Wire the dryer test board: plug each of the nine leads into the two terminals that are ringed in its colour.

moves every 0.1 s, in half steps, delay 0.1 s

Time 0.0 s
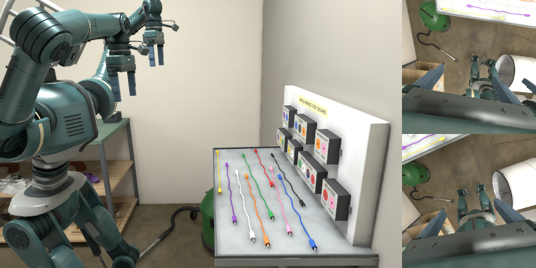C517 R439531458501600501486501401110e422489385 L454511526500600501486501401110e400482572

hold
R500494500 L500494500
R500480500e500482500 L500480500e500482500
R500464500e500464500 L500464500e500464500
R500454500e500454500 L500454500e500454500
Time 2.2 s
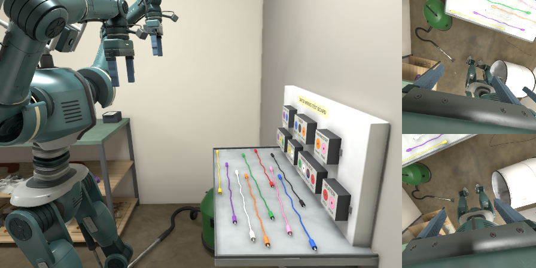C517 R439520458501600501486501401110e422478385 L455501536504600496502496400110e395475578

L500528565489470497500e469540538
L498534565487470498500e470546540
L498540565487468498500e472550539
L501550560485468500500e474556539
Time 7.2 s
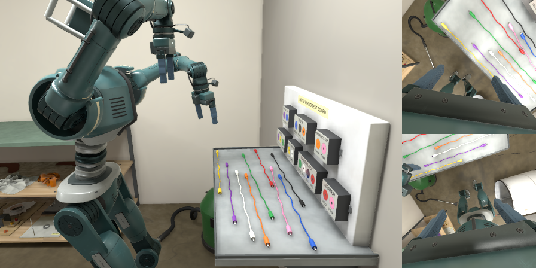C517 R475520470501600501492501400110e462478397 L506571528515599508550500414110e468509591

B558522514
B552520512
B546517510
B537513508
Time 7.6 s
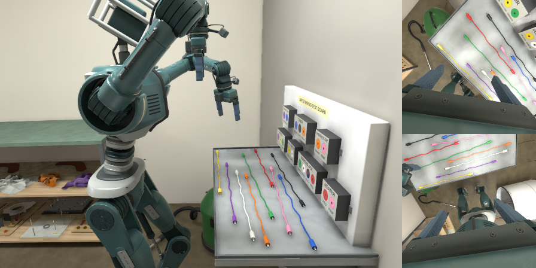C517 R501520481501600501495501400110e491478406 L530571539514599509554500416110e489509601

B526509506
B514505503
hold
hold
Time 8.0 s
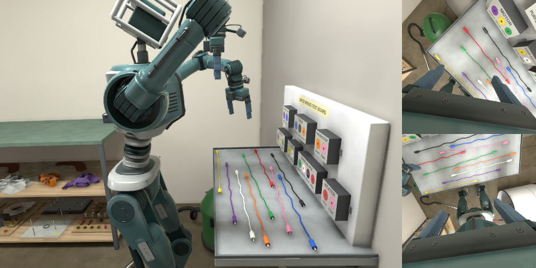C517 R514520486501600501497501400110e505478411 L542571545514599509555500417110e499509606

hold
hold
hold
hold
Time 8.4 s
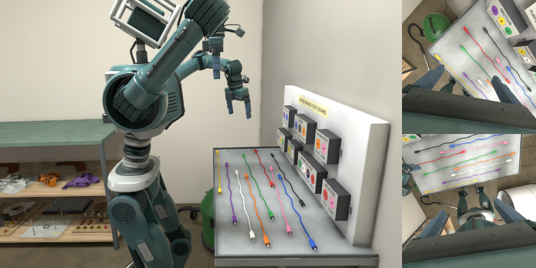C517 R513520485501600501497501400110e504478411 L541571545515599509555500417110e499509606

hold
R502508491499504498460 L499504496500498500460
R503518480498508499460 L499508490502494499460
R506532465495516497460 L500514479503490497460
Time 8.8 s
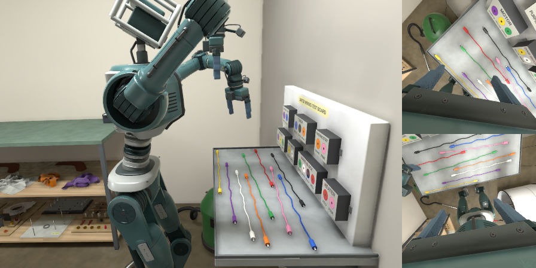C517 R513521484502600500495500400101e504478410 L541571544514599509556500417099e500508605

R508544450494524493460 L499520469505486496460
R510556435491530492460 L498528463507482496460
R512562426491532490460e483512449 L498530459507478496460
R515568425489534491460e481514449 L498532457507478496460
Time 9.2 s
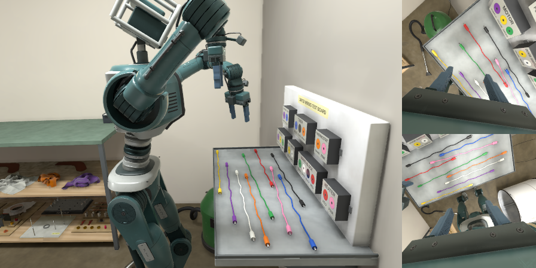C517 R515531473505600495477496403065e502481400 L540576538515598515565502424063e508507597

R515568425489536491464e485516455 L495532456507478496466
R517570424489536491500e487522456 L496534457509478495500
R518570426489534491500e490522459 L496532457509478495500
R518570428490534493500e492524465 L494534458507478496500
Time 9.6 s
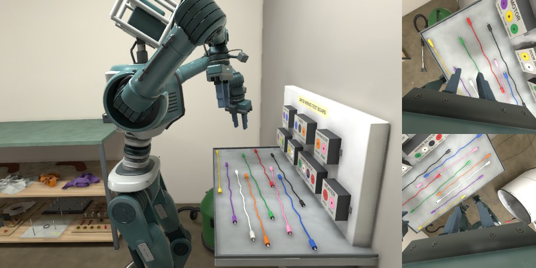C517 R518544459509599486456492411034e500484393 L540582530515596523575504434032e516507587

R519568430489536491500 L494534458507478494500
R521570429491536490500 L496536457507478494500
R521572429491534490500 L496534457507478496500
R522572431489534491500 L495534460507478496500
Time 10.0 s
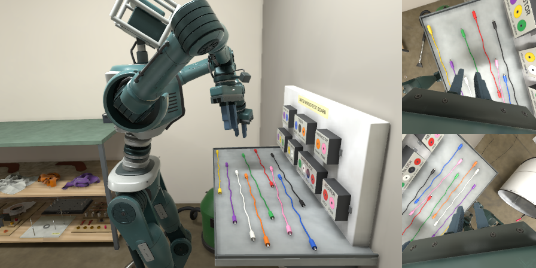C517 R523561442511596476432490428025e498492384 L539590520514594531586504449025e526510570

R523572435489534491500 L495536462507478496500
R525574434489536491500e508530485 L497536461507478496500
R525576436489534491500e511542482 L497536461507478496500
R525578436489534491500e515562479 L497538461507478496500
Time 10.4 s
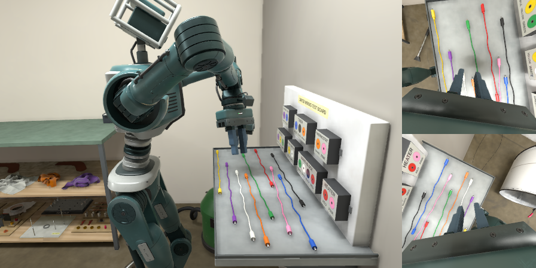C517 R527574430510594467417489445025e499497381 L538596513511592538593505462025e529514560

R526578440491534490500e514576475 L499540463507478496500
R527580442490536488500e513572482 L502540464507478494500
R525582445488536489500e512570484 L503542468507478494500
R525584449489534491500e515570495 L506542469507478496500
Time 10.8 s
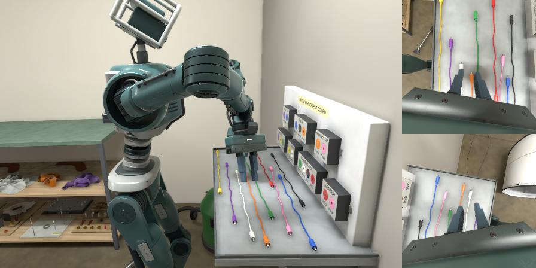C517 R533593416506590457404493472025e503514376 L538606505507589545598503480025e532523545

R526586455489534491500e516572499 L509542472507478496500
R524578462491530492500e513562502 L512538476505480496500
R520568467493526492500e512544507 L511534480505484496500
R515548479494520493500e510530507 L509524487503488497500
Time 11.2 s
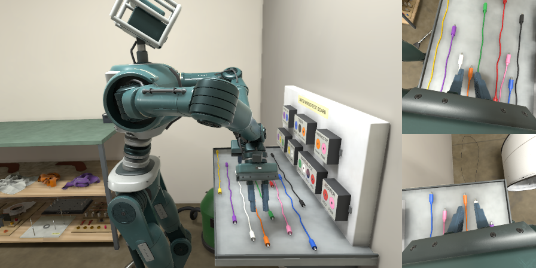C517 R538608407500587451400497493025e506525376 L539613500502587550600501494025e532529537

R509530489496512495500e512514511 L506514492
R505514494e506506507 L503508497500496500500
R501504498e500500500
R500502500500500500500e500504500 L498500501500500500500
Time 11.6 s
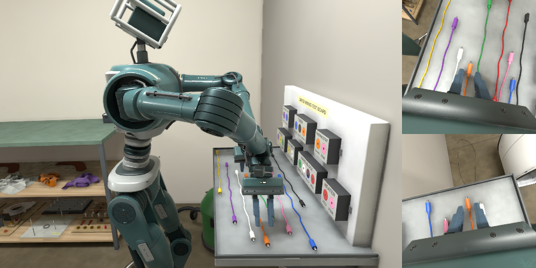C517 R540616404498586448400500504025e507529378 L541617498500586551600500500025e531532533

hold
L500500500
L502502501
R501508498 L502512506500502500500
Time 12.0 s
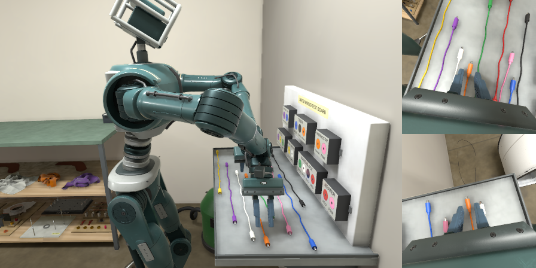C517 R540616404498586448400500504025e507529378 L541617498500586551600500500025e531532533

R502520493500498500500 L502524514500504500500
R504530491 L502534520500506500500
R505532490501496502500e498524499 L502536520
R505528494e498526499 L502532514500504500500
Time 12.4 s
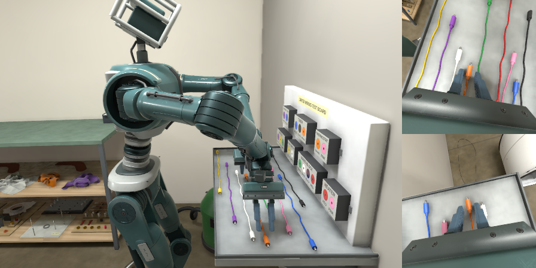C517 R541620403499586448400500503025e508531378 L541621500501586551600500498025e531534535

R501524498e494526495 L502524506
R500518500e497514497 L500518500
R500512500 L499512498
R500506500 L499512498
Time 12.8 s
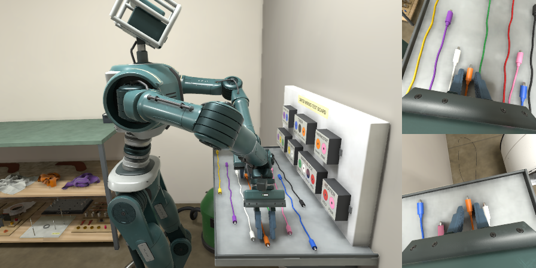C517 R541625402499586449400499501025e507536378 L541626502502585552600500496025e531538535

hold
R502502499
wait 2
R501502498 L499510496
L501508496
R501504496 L500506494
R501504496500500500475 L500506492498500499475
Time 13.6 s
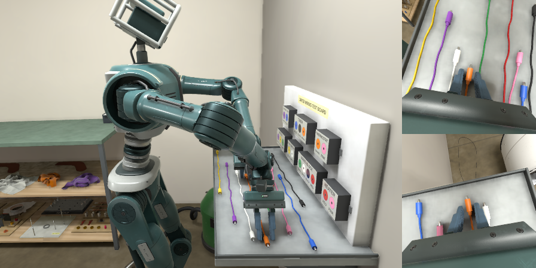C517 R541625402499586448400500501025e507536378 L541626502502585552600501496025e531538534

R501504498
R498504501 L501506489
hold
hold
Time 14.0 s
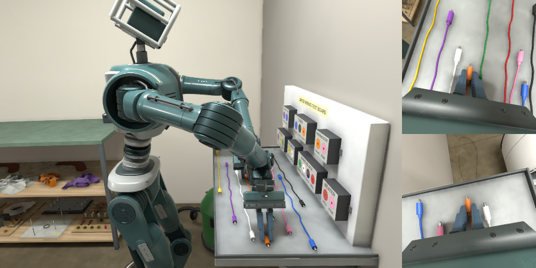C517 R541625402499586448400500501012e507536378 L541626501502585552600500496012e531538534

hold
hold
hold
R496480507502502499500 L499484504
R489456518502504499500 L498462513498504499500
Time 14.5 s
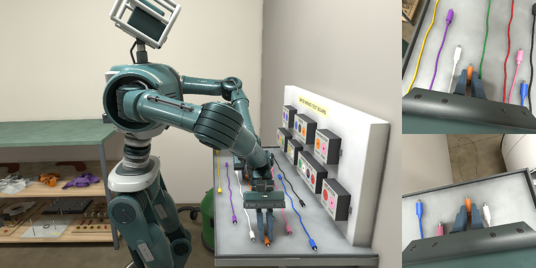C517 R541625402499586448400500502012e507536378 L541626501502585552600500496011e531538533

R477440536500506500500 L493442531499506498500
R463442552498508501500e506486505 L485442548500506500500e504442549
R455452567498508501500e520486519 L481452564501506502500
R449470573499508502500e530490531 L480468575501506502500
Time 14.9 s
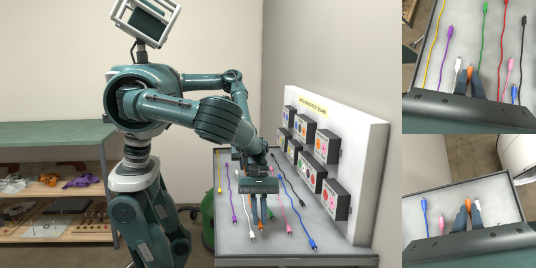C517 R536615409498586449400501505012e507533377 L540616507505586551600499492011e532529541

R445486576501506502500 L478486581502508499500
R444500579500506500500 L478500581502508499500
R446518578500508500500 L477518580502506501500
R449532573500508500500 L480532575501506502500e491518561
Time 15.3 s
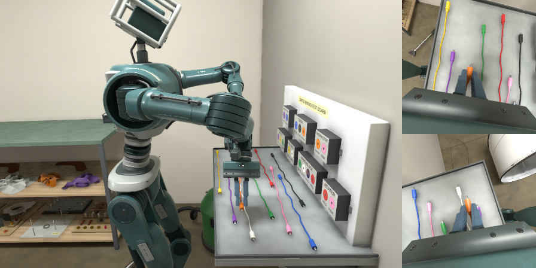C517 R524612427495586449401500511012e516535389 L534613525508586551599499486011e531522559

R459550560500508500500 L484552559500508500500e492548557
R468562547500506500500 L488562543500508500500e494564543
R481556527501504502500 L492554523
R491538513 L498534509e496536509
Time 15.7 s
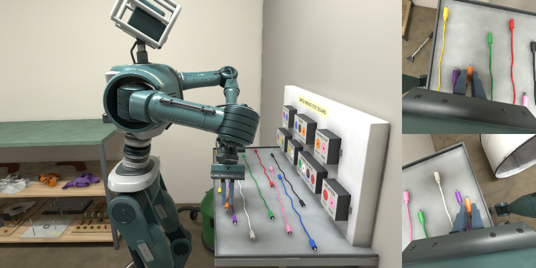C517 R516621438492586449401500516012e520543397 L531622535509586551598500482011e530530567

R499518502 L498516501e498520507
L500506500e499510502
R500500500 Le499504504
hold
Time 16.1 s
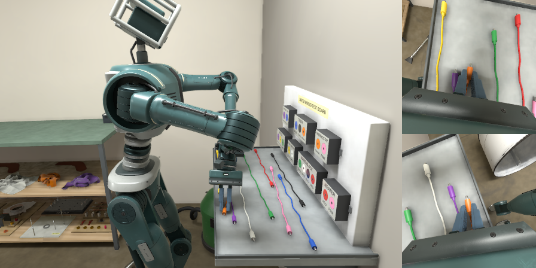C517 R515626439491586449401500516012e521546399 L531626537510586551598500481011e529534568

L500500500500500500500
hold
hold
hold
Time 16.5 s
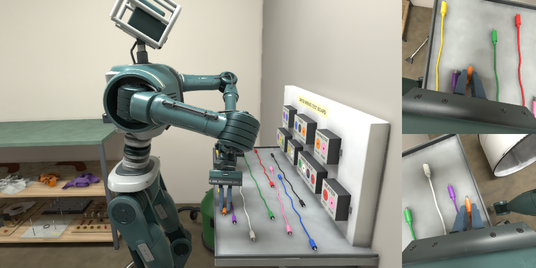C517 R515626439491586449401500516012e521546399 L531626537510586551598500481011e529534568

hold
R500500500500502500510 L500502500500500500510
L500504500
hold
R500500500
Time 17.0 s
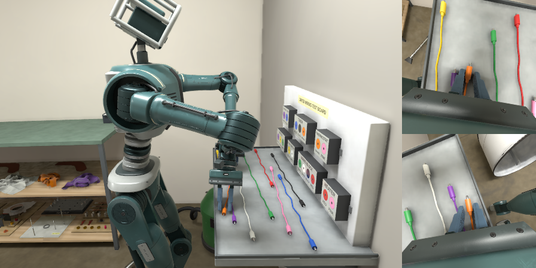C517 R515626439491586450401500517022e521546399 L531626536510585551598500481021e529534568

hold
R500498500 L496504501
R500494500 L496498501
R500486500 L496490501
R509476502499498498503 L506478505499500498503
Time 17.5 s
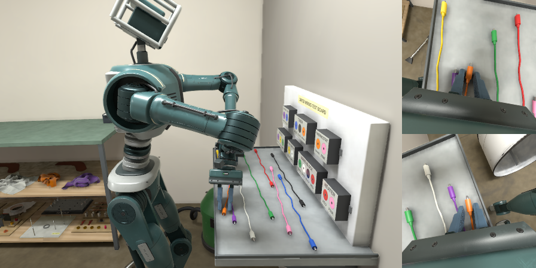C517 R515625439491586450401499517022e521546399 L531626537510585551598500481021e529534568

R528468504500498494500 L521468508498498494500
R553466510499496490500 L540464515497494490500
R579470514497494484500 L559470522498492486500
R595478518498494480500 L572478527499492484500
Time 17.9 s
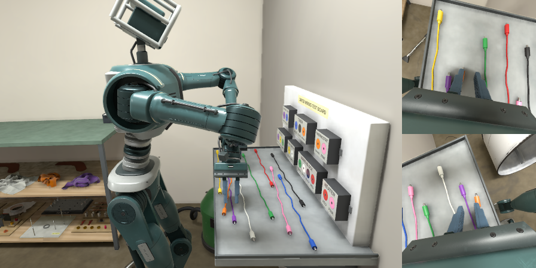C517 R525618441498586449401507514025e522540400 L538619539514585550599493485024e528529573

R603486518498494480500 L577484529499492482500
R603492518498492480500 L579488529499492482500
R603494518498492480500 L579492529497492482500e492504521
R603496518500492477500 L577496529497492482500e492516521
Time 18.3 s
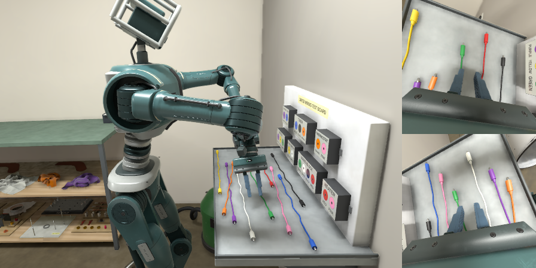C517 R544615444511585448402519510025e524538405 L553616545521584550598482490024e527527576

R603498518500494477500 L577498529499492482500
R601500516498494480500 L577500529499492482500
R603502518498492480500 L581500526499492482500
R592506515499492482500 L572504525497492484500
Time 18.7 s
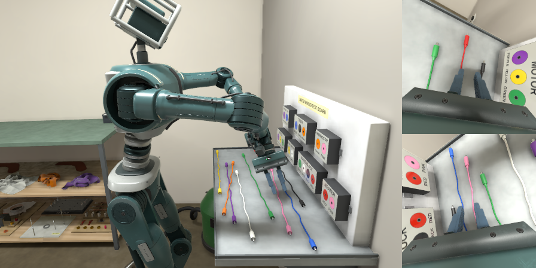C517 R568615448528581448407535505025e527538414 L571616551529581551595468497024e526530578

R574506512499494484500 L558504519498494486500
R548506507499496490500 L537502512499498490500
R522504504500498494500 L516500506
L502500501499500498500
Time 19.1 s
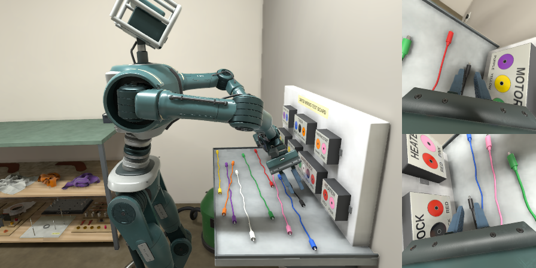C517 R579615450535578448409542502025e528539419 L580617554533579551592462500024e526531577

hold
hold
R507510494501500502497 L508510506501502502497
R511518488 L514520513501504502500
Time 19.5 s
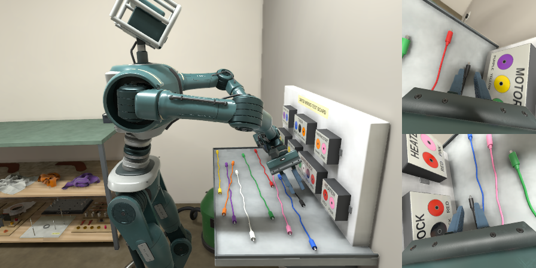C517 R579616450536578448410543502024e528539419 L580617554533580551592461500023e526532577

R513528486499500502500 L517528514502506501500
R511530488 L514528511502506501500
R507528494501498502500 L508526506
R499520498501498502493 L501520502500502500493
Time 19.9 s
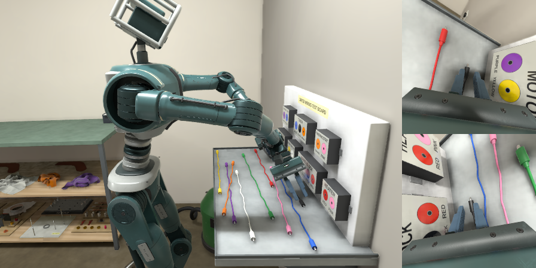C517 R582621447535578448409542502022e528542420 L583622557534579551593463496021e526535576

R485512500500500500500 L487512500
R471506502 L473508500
R463502501 L467504501e491504519
R465502500501500504506 L467506501499500504506e486514525
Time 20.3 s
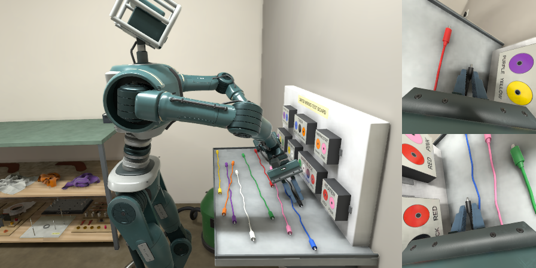C517 R578623447535578448409541501014e527544419 L580624557535579550592462495015e526536577

R479504500501500516500 L478508502501498516500
R492508500501500531500 L492508502500498529500
R499510502501500539500 L499510502502500535500
R499514502500500542500 L501514502501500537500
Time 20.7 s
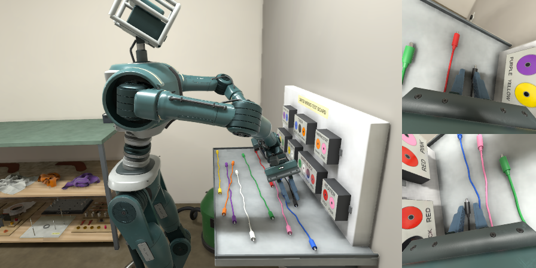C517 R574623447524582448404529502021e527543418 L576624557524583551596474496021e525538578

R499518502500500542500 L498520501501500539500
R498518501501500539500 L498524501499500538500
R499514502502500527500 L496526501497500526500
R499512502501500512480 L496528501498500513479
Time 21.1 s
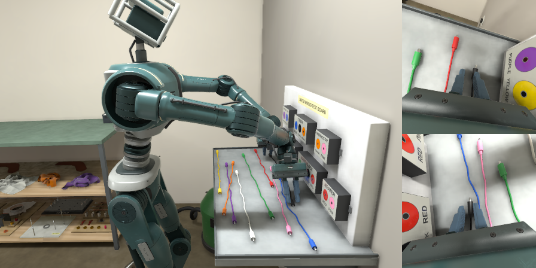C517 R574625447501586448400503502020e527546425 L577623557506585552600496496020e527539573

R499510504 L494528500
L493528498
R501506504
hold
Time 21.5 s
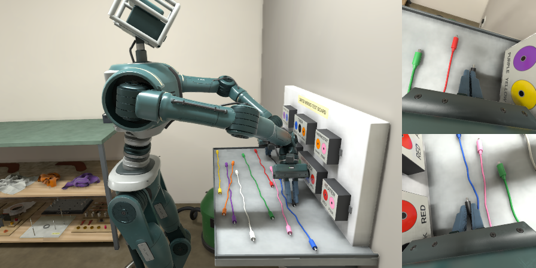C517 R574625447499586449400500502012e527547427 L578623557504585553600497496000e528539571

hold
hold
hold
L493518498
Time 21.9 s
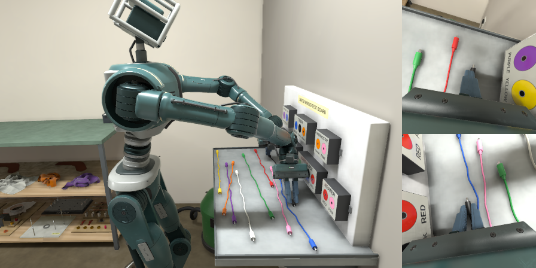C517 R574625447499586449400500502012e527547427 L577623557504585553600498496000e528539571

L493510498495502504525
L496500495496502493500
L498492492494502481500
L498484494494502473500
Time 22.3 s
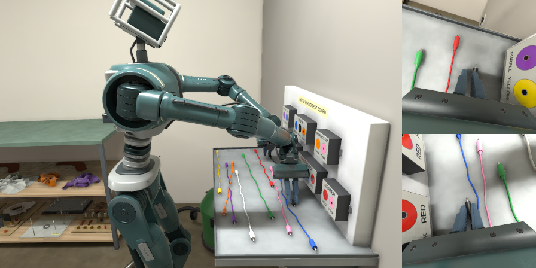C517 R574625447499586448400500502012e527547427 L576623556507585552600494495016e527539573

L498480494494500473500
L499488496497500484500
hold
hold
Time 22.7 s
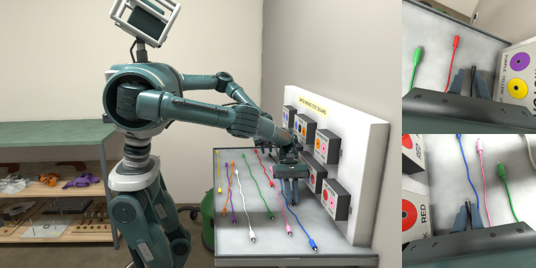C517 R574625447499586448400500502012e527547427 L576620555521585549598479495025e525535579

L502502499500500500500
L502502501499500498496
L512506505501496496500
L520508511502494493500
L522514512504492493500
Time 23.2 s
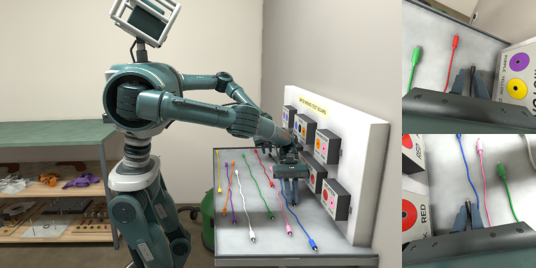C517 R574625447499586448400500502012e527547427 L577620556521584549597478496021e525535578

L518520511502494493500
L510522505501496496500
L503520503
L492512500
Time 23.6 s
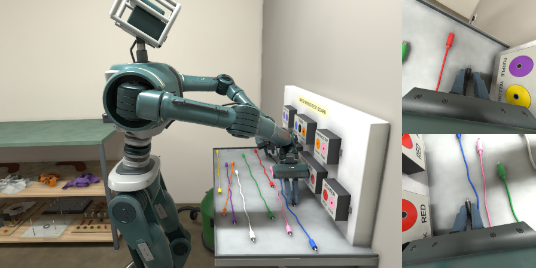C517 R574625447499586448400500502012e527547427 L580624558523583551596473500021e526539576

L481506499
L475502501
L478502502501500502500
L488506501501500516500
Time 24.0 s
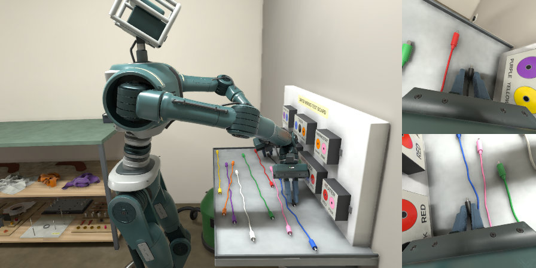C517 R574625447499586448400500502012e527547427 L576625558523583551596473500021e525538578

L498508501501500531500
L502512499501500537500
L502512499500500535500
L499510498499500523500
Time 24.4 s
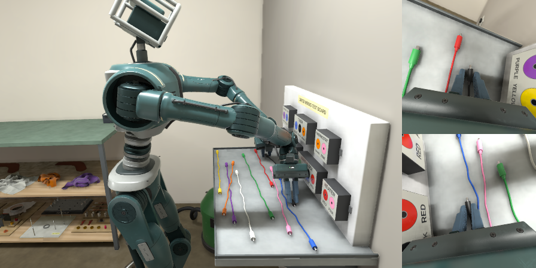C517 R574625447499586448400500502012e527547427 L576626558506585552600493500021e527541572

L499508498498500509479
hold
L499506496
hold
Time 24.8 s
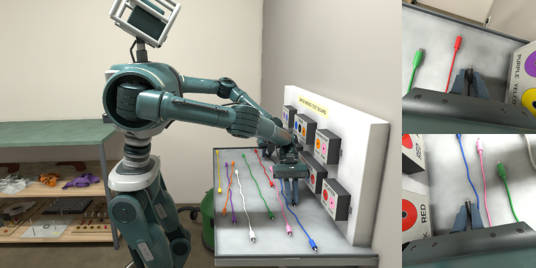C517 R574625447499586448400500502012e527547427 L576626558500585552600500500021e528541571

hold
L503506495
hold
hold
hold
